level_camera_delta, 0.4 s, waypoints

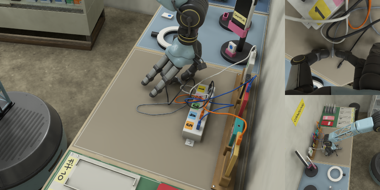R 126 714 736, -5 100 1, -89 -4 -45, 15, tips 0 -20 157, 30 122 159, 0 18 160, -30 122 159. Camera 721, 0 73 68, 100 1 0

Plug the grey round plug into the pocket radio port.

R500510500500500500501t500500500i500504497m500499500r500503497
